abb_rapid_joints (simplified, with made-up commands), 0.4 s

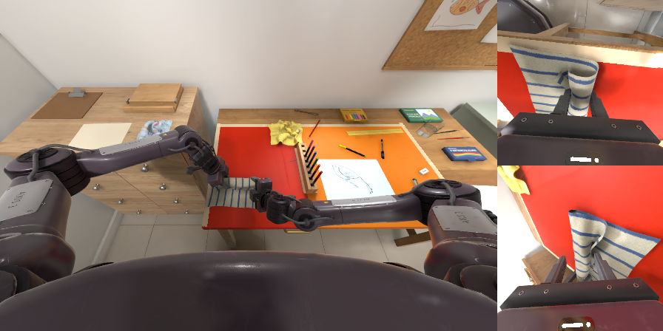R joints 53 44 -109 119 18 -56 -4, 431 -21 803, 69 32 -66, -69 0 -72, 54. L joints 68 40 -92 92 -60 -5 48, 467 95 768, 0 -31 -95, 100 1 0, 34. Torso joints 710. Base. Head 0 56. Camera 127 0 1408, 56 0 -83, 0 -100 0
T_ROB_R: MoveAbsJ [53.3,43.9,-108.7,119.1,18.2,-55.6,-4.2], v10, fine, tool0;
T_ROB_R: g_MoveTo 53.7;
T_ROB_L: MoveAbsJ [68.0,39.5,-92.0,91.8,-60.2,-5.4,47.7], v10, fine, tool0;
T_ROB_L: g_MoveTo 34.5;
Set_torso [709.6];
Set_base [0.0,0.0,0.0];
Set_head [0.0,56.0];

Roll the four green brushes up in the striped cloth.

T_ROB_R: MoveAbsJ [47.0,42.8,-80.9,116.8,-36.1,-50.9,29.0], v300, fine, tool0;
T_ROB_R: g_MoveTo 59.7;
Set_base [0.0,0.2,0.0];
Set_head [-0.1,56.0];
